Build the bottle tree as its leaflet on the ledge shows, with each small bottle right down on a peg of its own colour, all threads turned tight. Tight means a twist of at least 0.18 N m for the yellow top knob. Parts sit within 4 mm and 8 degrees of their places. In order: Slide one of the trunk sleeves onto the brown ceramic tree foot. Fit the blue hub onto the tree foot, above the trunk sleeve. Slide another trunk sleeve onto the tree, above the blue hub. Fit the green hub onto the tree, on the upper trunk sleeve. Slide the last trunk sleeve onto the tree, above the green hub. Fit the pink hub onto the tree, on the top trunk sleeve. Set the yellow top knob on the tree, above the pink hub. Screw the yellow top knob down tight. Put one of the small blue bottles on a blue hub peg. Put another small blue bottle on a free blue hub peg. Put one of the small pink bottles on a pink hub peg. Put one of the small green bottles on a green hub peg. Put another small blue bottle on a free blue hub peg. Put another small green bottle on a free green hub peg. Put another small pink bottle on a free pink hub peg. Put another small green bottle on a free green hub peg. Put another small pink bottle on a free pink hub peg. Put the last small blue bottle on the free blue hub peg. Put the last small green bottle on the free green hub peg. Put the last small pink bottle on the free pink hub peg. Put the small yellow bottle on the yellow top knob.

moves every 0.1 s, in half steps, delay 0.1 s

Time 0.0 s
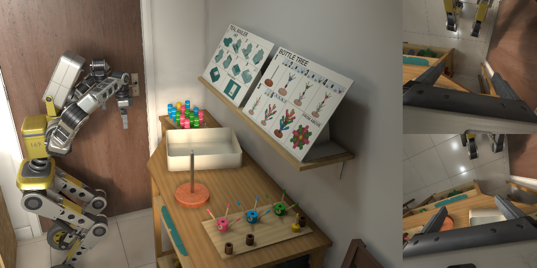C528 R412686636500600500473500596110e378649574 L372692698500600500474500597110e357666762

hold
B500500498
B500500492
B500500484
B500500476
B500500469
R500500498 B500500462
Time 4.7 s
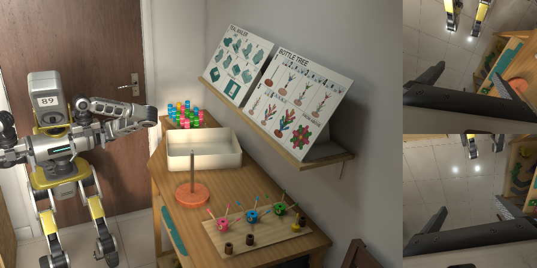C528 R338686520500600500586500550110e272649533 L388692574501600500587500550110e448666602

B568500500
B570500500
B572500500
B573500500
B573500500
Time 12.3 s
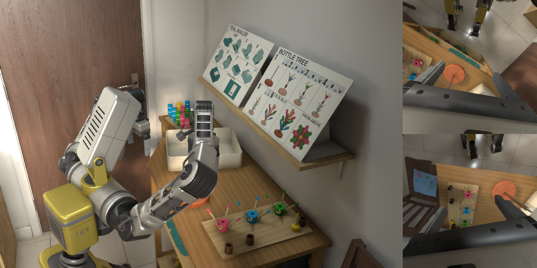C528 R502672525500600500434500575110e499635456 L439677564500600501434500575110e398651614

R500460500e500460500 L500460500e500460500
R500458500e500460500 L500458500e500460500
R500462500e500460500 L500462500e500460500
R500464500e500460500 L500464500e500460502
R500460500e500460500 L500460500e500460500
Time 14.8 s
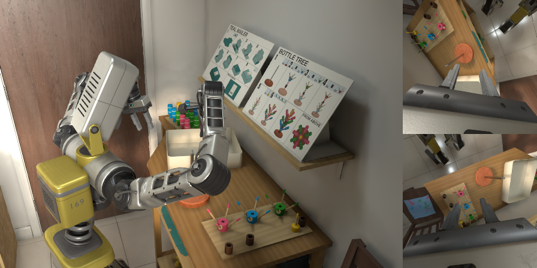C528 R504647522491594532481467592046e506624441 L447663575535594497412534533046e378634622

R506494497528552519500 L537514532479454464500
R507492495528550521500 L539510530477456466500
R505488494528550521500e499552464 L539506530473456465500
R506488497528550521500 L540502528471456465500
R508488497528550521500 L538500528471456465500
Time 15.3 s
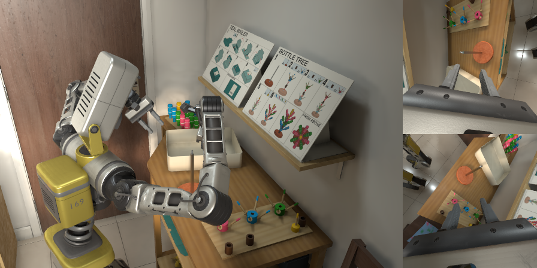C528 R505645521498579561536443574046e506642427 L459666584567574500427566480046e366646625

R508484497528550521500 L536498525471458467500
R510484497528550521500 L536496525469458467500
R512484497528550521500 L534494527467458469500
R514484495528552523500 L530492527465458471500
R514482495528552523500 L526490526463458470500
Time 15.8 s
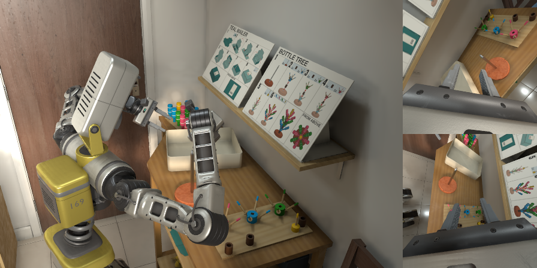C528 R508640520518562577574440531046e504650421 L468665591584553511465569437046e364652626

R514482495526550523500 L524490526462458472500
R517482494526550523500 L519492528460458474500
R519480494526552523500 L514492527460458476500e520504502
R521480494526552523500 L508492527460458478500
R521482492526552523500e509486513 L503494528460456480500
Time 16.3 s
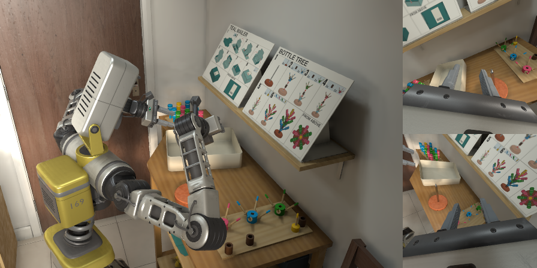C528 R513635518544549576587456478046e503651420 L472663599587540529509544411046e369654627

R523482492526552523500e514482521 L499498530459456482500
R525482492526552523500e510472521 L495498530459456484500
R525480492526552523500 L489500529461458488500
R527480490524552522500 L486502525465462491500
R527482492522548520500 L486502517474472494500
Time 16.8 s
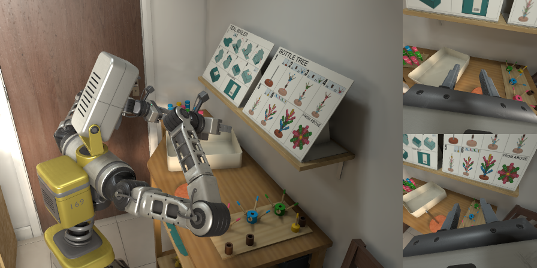C528 R519631516566544561573481435046e505645424 L471662606579542545546510412046e374655628

R523484492520542518500 L491502511484482499500
R517488494515532513500 L495500506
R511492495509520507500
R506498499504510502500
hold
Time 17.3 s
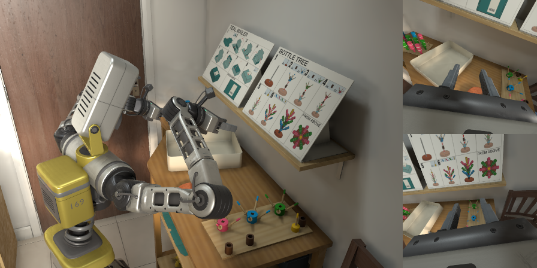C528 R524627515577545546551500414046e507636431 L469663608574546549555500417046e376655628

R500500500
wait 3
Re513510509
Re520516518
Re518516518
Re518516520
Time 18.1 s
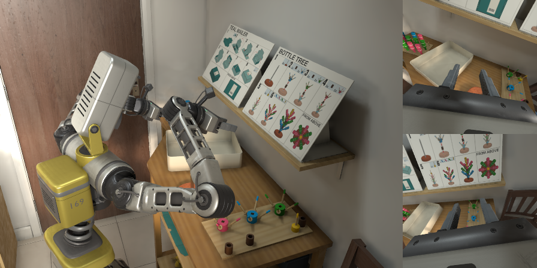C528 R524627515577545546551500414046e510639434 L469663608574546549555500417046e376655628

Re516514518
Re516514520
hold
hold
hold
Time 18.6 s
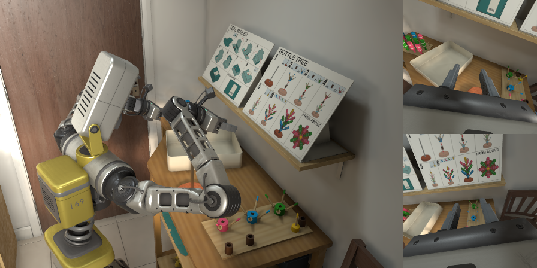C528 R524627515577545546551500414046e513642437 L469663608574546549555500417046e376655628

R502514500500496502500
R508532499497490506500
R518560496493482507500
R526582496491478509500
R531598493491478509500
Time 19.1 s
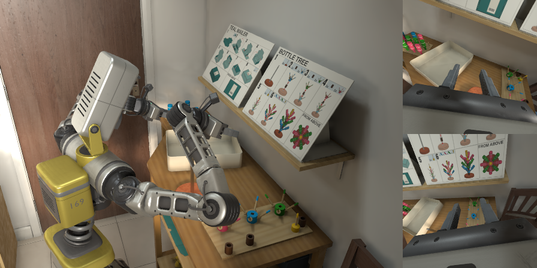C528 R527637514570550551559499420046e510651429 L469663608574546549555500417046e376655628

R531606491491478509500
R529610489493480507500
R529610489493484505500
R525610488493486505500
R523612490495486506500
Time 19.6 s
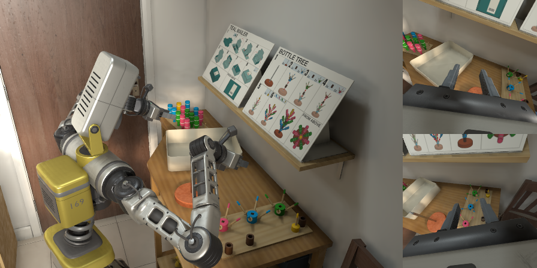C528 R534663512558558558572498430046e500662415 L469663608574546549555500417046e376655628

R521612488495488506500
R521612488495488506500e472510479 Le500498500
R519612490495490506500e481508488
R517610492496490504500e490502495
R515612491496490504500
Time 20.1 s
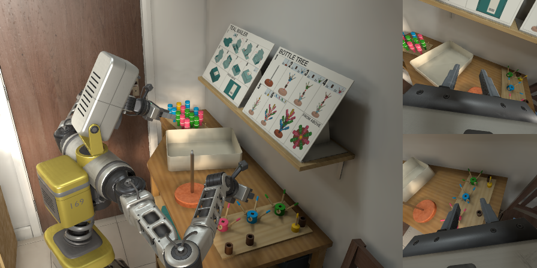C528 R540694509548563561579499439046e490665408 L469663608574546549555500417046e376654628

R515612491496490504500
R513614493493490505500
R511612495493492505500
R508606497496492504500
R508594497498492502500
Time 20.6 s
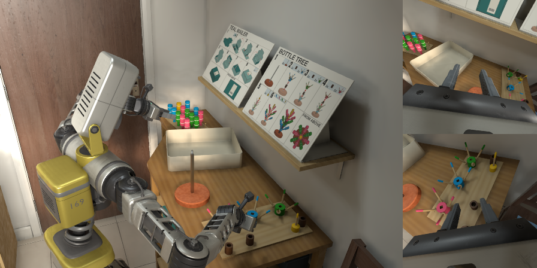C528 R544727507538568562585500448046e496665412 L469663608574546549555500417046e376654628

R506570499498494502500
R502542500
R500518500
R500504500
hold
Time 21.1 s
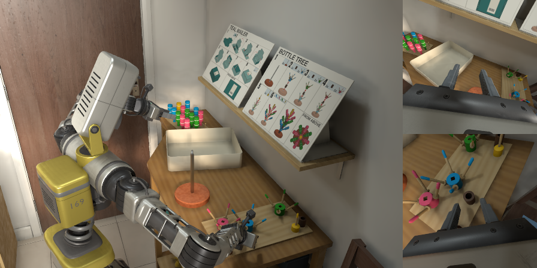C528 R545741507535569563587500451046e500666416 L469663608574546549555500417046e376654628

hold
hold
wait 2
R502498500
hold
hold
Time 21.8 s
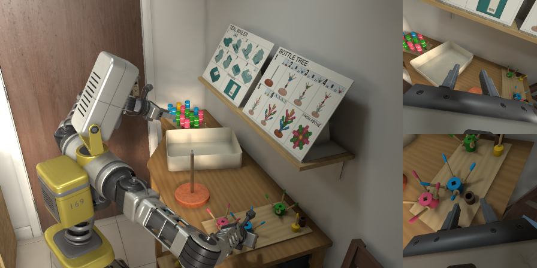C528 R545741507536569563587500451046e500666416 L469663608574546549555500417046e376654628

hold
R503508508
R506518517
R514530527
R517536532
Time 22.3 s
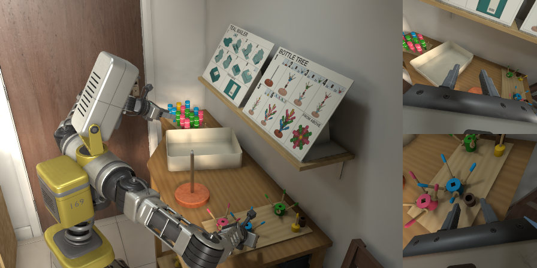C528 R547744510536569563587500451046e504667420 L469663608574546549555500417046e376654628

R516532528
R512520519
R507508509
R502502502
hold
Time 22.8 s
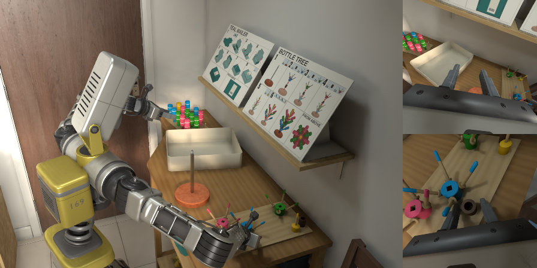C528 R550749515536569563587500450046e509670425 L469663608574546549555500417046e376654628

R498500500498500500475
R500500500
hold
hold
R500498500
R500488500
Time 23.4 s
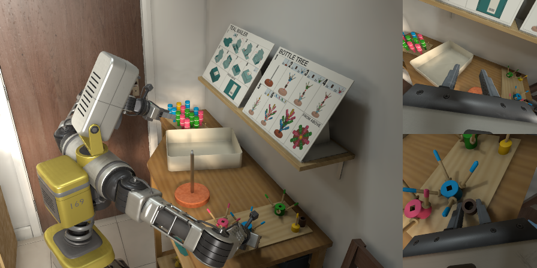C528 R549749515536570562587500450029e509670425 L469663608574546549555500417046e376654628

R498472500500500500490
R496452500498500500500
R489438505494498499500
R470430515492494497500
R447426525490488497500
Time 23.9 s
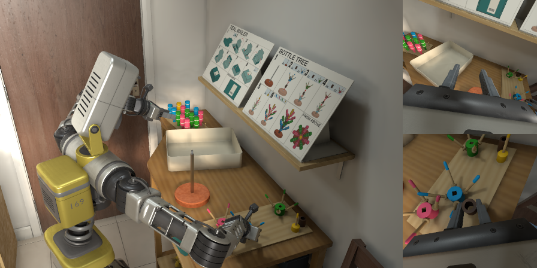C528 R548738516535571560587498451029e506667421 L469663608574546549555500417046e376654628

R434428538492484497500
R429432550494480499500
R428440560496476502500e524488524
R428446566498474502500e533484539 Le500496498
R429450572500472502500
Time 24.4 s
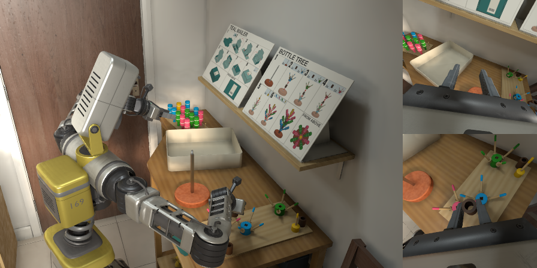C528 R529719528525575562595494468029e509664425 L469662608574546549555500417046e376654628

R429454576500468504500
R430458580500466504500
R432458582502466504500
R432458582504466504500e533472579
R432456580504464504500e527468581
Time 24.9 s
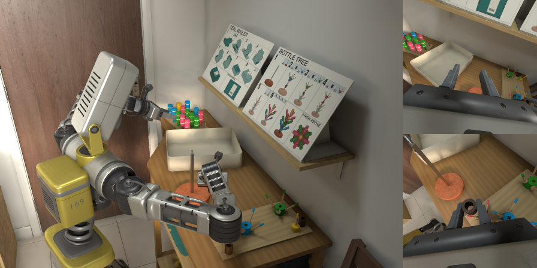C528 R510707549503575566600497498029e519658444 L469663608574546549555500417046e376654628

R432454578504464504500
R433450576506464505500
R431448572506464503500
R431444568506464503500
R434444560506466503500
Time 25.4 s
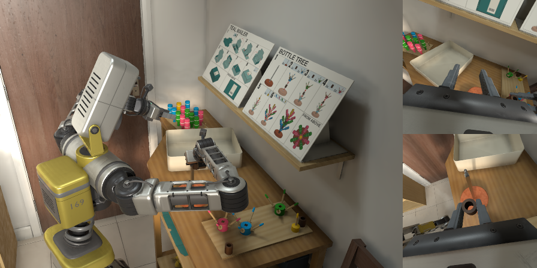C528 R491694570479573565595500531029e523652467 L469663608574546549555500417046e376654628

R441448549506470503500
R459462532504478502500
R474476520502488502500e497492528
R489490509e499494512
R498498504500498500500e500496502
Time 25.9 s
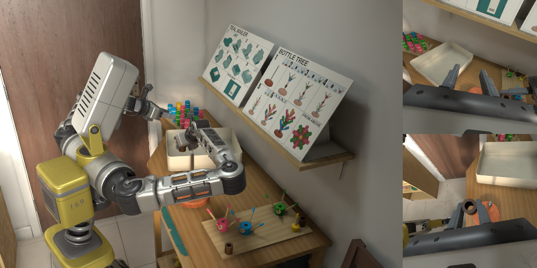C528 R480683580464570562586500550029e523650478 L469662608574546549555500417046e376654628

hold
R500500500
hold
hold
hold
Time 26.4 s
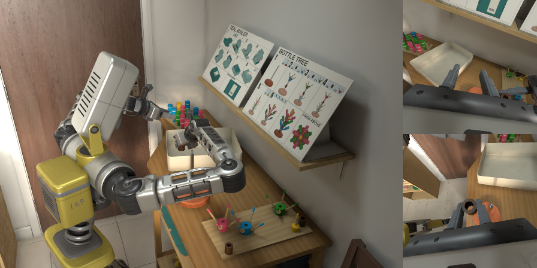C528 R479683580464570561586500551029e523650478 L469663608574546549555500417046e376654628

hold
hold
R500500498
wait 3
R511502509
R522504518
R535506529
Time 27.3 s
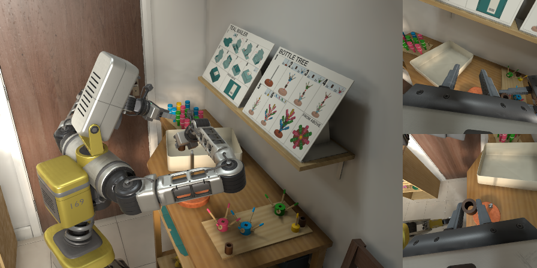C528 R481684581464570561586500551029e523651479 L469663608574546549555500417046e376654628

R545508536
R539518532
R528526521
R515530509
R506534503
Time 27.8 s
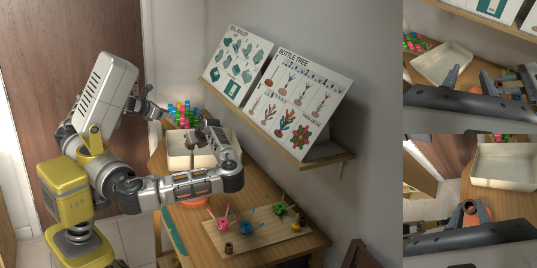C528 R490688588463570561586501551029e523655483 L469663608574546549555500417046e376654628

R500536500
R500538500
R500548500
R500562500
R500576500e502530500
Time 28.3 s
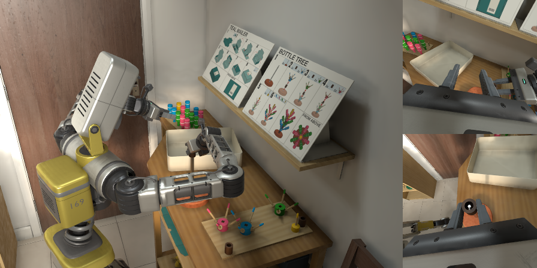C528 R490700588464570561586500551029e523662483 L469663608574546549555500417046e376654628

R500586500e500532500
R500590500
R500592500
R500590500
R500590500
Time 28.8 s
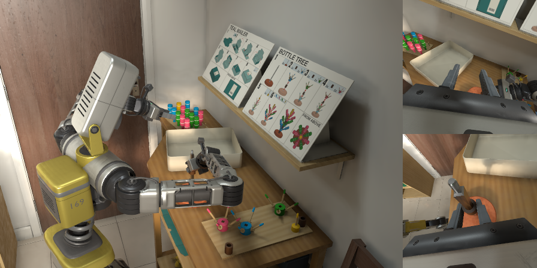C528 R491724588463570561586500551029e522673485 L469663608574546549555500417046e376654628

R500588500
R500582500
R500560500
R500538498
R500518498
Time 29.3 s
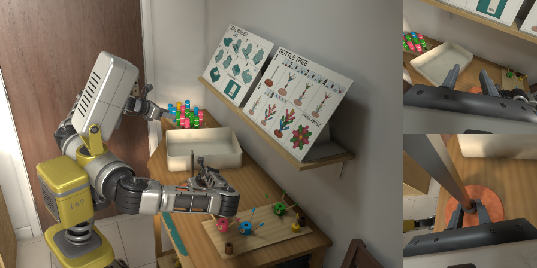C528 R490744588464570562586500551029e520683486 L469663608574546549555500417046e376654628

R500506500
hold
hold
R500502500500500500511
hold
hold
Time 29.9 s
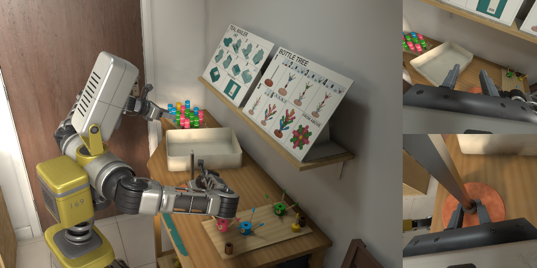C528 R490745588464570562586500551037e520684486 L469663608574546549555500417046e376654628

hold
R502492496
R507484489
R514472475
R521460464
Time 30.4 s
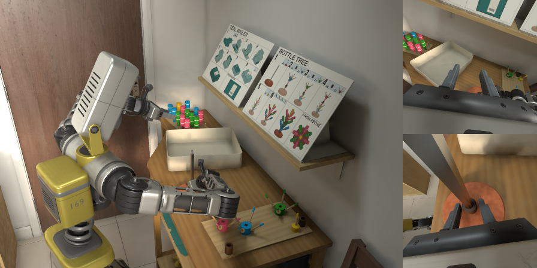C528 R491743586464570562586500551040e521682483 L469663608574546549555500417046e376654628

R524458462500504500490
R521466468498510500500e511462465
R527476464494520499500e509460463
R542476454494530499500e507462448
R558476437492536499500e504460432
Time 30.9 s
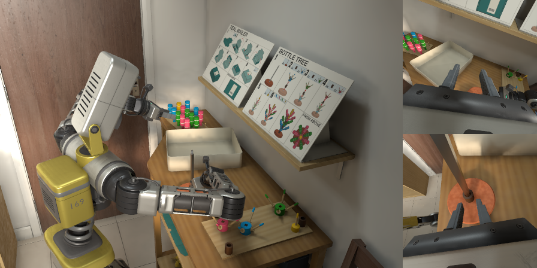C528 R499734576471572564591501541030e524672471 L469663608574546549555500417046e376654628

R569476426492538499500
R574480418490538501500
R576484415490538501500
R576488417490538499500
R576492419490536499500
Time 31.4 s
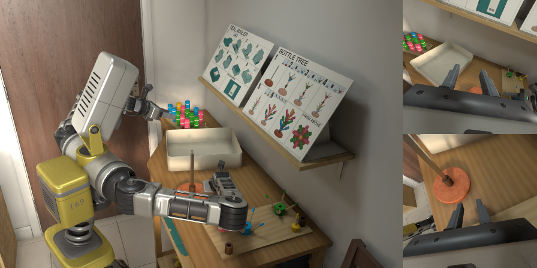C528 R516729557492576564600502510030e522667453 L469663608574546549555500417046e376654628

R575496423488536501500e481486444
R575500427488538501500
R577508431488536501500
R576514435488534501500
R563514446490526499500
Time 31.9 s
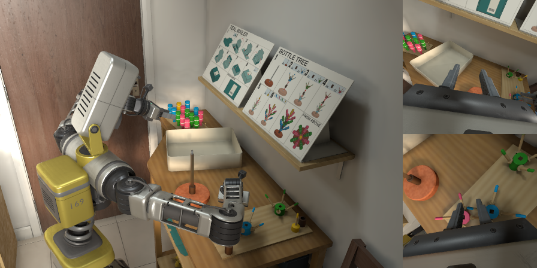C528 R539729535514583554596502472030e516664436 L469663608574546549555500417046e376654628

R544510464494518499500
R526506480496510500500
hold
hold
hold
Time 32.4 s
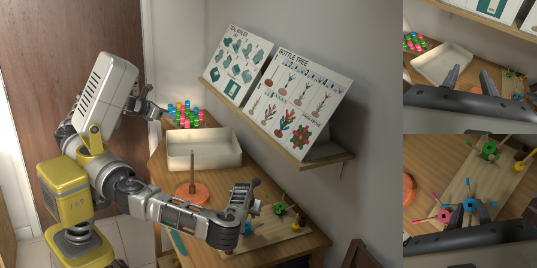C528 R547730528521585548592500461030e515665435 L469663608574546549555500417046e376654628

hold
hold
R500500500500496500500
R502500500498490500500
R506498497496482500500
R509496495494474499500
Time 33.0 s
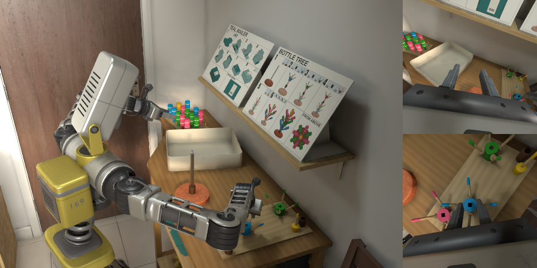C528 R548730528517586548595499468030e516665435 L469663608574546549555500417046e376654628

R511496493492468497500
R515494493490466497500
R517494492490464499500
R515494491492464499500
R515496491494464499500e510494517
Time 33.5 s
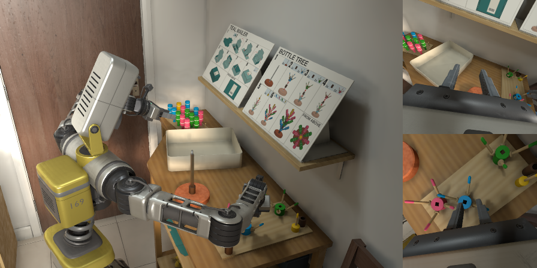C528 R551729526503590544600497499030e517664438 L469663608574546549555500417046e376654628

R517496490494462499500e510494519
R517496490492462497500e510498523
R515498491492464497500e510500523
R513498491494464497500e510500525
R513500491494462499500
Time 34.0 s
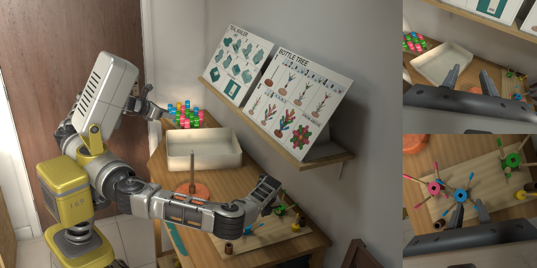C528 R555728523492592539595496530030e519664443 L469663608574546549555500417046e376654628

R513502491494462499500
R511502491494464497500
R511500491494464497500
R511502493494464497500
R509504495494464499500
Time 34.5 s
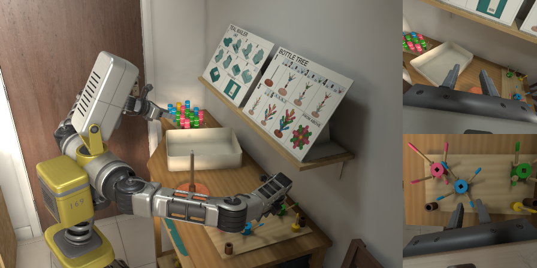C528 R559728521480594528577498563030e522664452 L469663608574546549555500417046e376654628

R509504495494464499500
R509502495494466497500
R506502497496470498500
R504502496498478498500
R502502498498486498500
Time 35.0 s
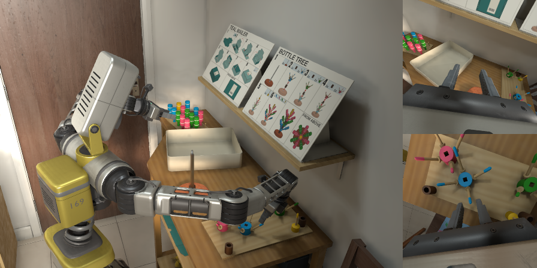C528 R560729520475595517556500583030e524665460 L469663608574546549555500417046e376654628

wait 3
R500500500500500500500
hold
hold
R498510502
R496524504
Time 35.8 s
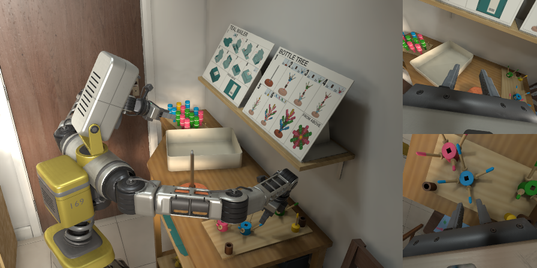C528 R560729520475595516553500585030e524665461 L469663608574546549555500417046e376654628

R491540507
R487550509
R487544507
R491530505
R496516502
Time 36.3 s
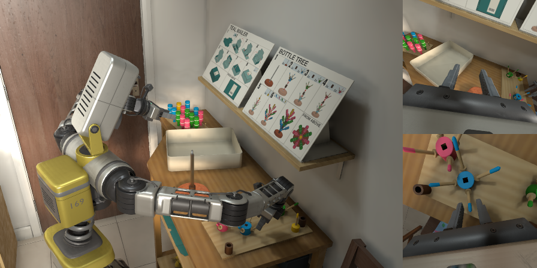C528 R558740521475595516553500585030e524670462 L469663608574546549555500417046e376654628

hold
R500500500
R500498500500500500470
hold
hold
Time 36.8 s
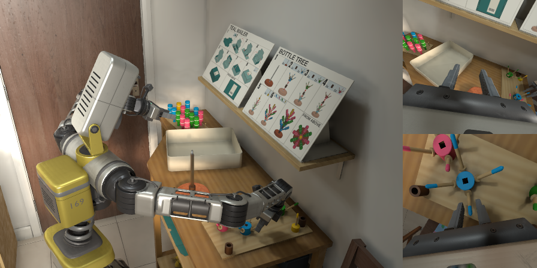C528 R557741521475595516553500585007e524670462 L469663608574546549555500417046e376654628

hold
R500498500
R500486500
R500474500
R500466502e500476496
R502464502500502498500e501476494
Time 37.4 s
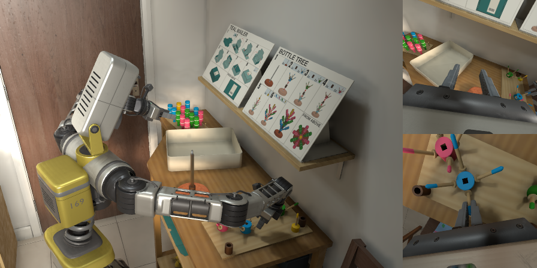C528 R558737521475596516553500585007e524667461 L469663608574546549555500417046e376654628

R504466500499506490500
R504470500498510482500
R508460505498514476500
R507446511501516472500
R500430518501520470500
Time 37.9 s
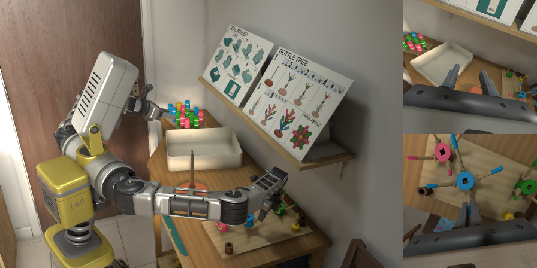C528 R559727522491598517560492580007e522661454 L469663608574546549555500417046e376654628

R490418523503522472500
R471416531504522478500
R452420536505522484500
R434430540505522490500
R422442541506520499500
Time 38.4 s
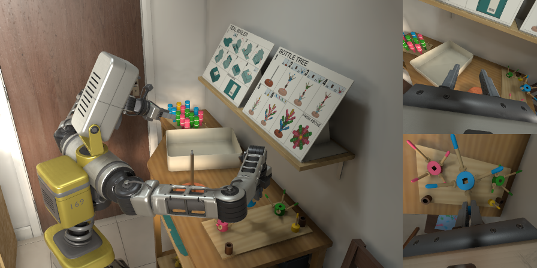C528 R551706530516597519571475566007e521653451 L469663608574546549555500417046e376654628

R412454542508516505500e500472520
R408460544507514509500e500470524
R405466545507512513500
R405468545505512514500
R405466545504512516500
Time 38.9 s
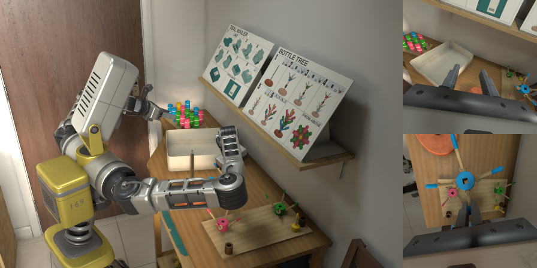C528 R527694542513597522581477553007e521646459 L469663608574546549555500417046e376654628

R405462549506512519500
R409458552506510523500
R415454554504510524500e493470556
R427450551504510524500
R439450547504508520500
